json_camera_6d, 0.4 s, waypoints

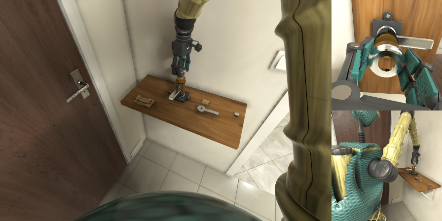R 74 -203 758, 0 68 73, -62 57 -54, 54. Base. Head -4 47. Camera 586, 0 -68 -73
{"arm": {"position": [0.074, -0.203, 0.758], "rotation": [0.781, 0.458, -0.424, -0.624, 0.568, -0.536], "gripper": 0.054}, "base": [0.000, 0.000, 0.000], "head": [-0.071, 0.819]}

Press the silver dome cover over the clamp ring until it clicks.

{"arm": {"position": [0.077, -0.186, 0.774], "rotation": [0.782, 0.453, -0.429, -0.624, 0.571, -0.534], "gripper": 0.044}, "base": [0.000, 0.000, -0.001], "head": [-0.072, 0.818]}
